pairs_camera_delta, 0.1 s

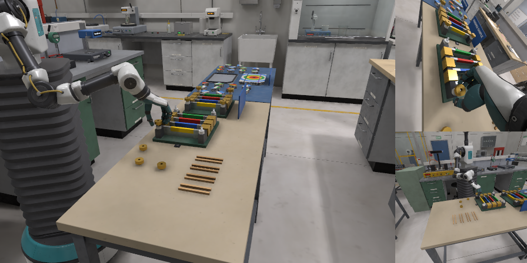R -164 -41 1131, 2 91 42, 81 -26 53, 34, tips 15 22 125, 21 72 125, 4 72 126, -12 72 122, -28 74 109. Base. Camera 1381, -1 -90 -43

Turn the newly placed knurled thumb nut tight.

position x=+1 y=+0 z=-1 rotation rx=+0.6 ry=-21.0 rz=-9.4 grip=-1 thumb thumb_x=+0 thumb_y=+0 thumb_z=+0 index index_x=+0 index_y=+0 index_z=+0 middle middle_x=+0 middle_y=+0 middle_z=+0 ring ring_x=+0 ring_y=+0 ring_z=+0 little little_x=+0 little_y=+0 little_z=+0 | base forward=+0 left=+0 turn_left=+0.0
